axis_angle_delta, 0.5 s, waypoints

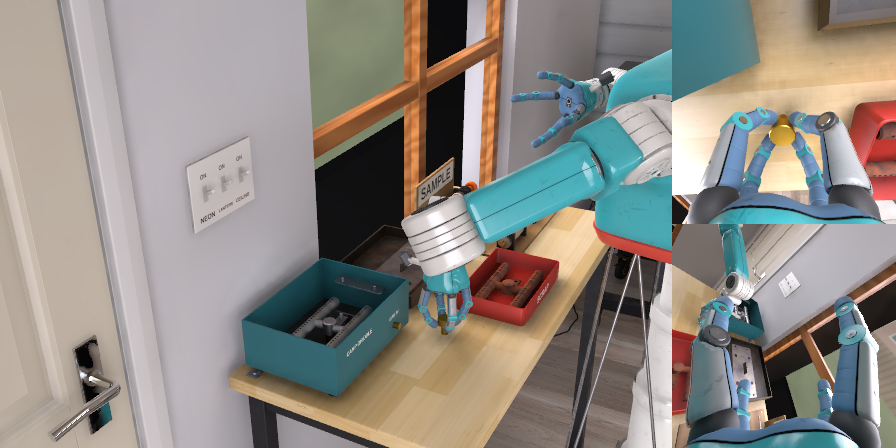R 341 -11 349, 34 94 -7, 94 -33 9, 126, tips 0 -73 123, 72 0 123, 0 72 123, -72 0 123. L 326 319 27, 0 1 -100, 78 -63 -1, 24, tips 0 17 123, 19 0 123, 0 -20 123, -18 0 123. Base. Camera -396 1367 824, 62 -66 -42, -74 -67 -4

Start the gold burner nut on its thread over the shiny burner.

right position: 0.0 0.0 0.0
left position: 0.0 0.0 2.7; rotation: 0.00 0.04 1.00 3.0; gripper: 0.6; thumb: 0.0 -3.4 -3.0; index: -4.5 0.0 -4.8; middle: 0.0 4.5 -4.7; ring: 4.6 0.0 -4.7
base: 0.0 0.0 0.0
